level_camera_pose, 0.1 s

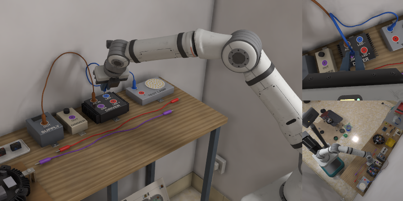R -136 719 1216, -27 83 49, 91 6 41, 11. Camera 850, 2 54 84, 100 -4 0
R466680554473583549591506541011

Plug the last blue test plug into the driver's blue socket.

R467685566476582553591501541000
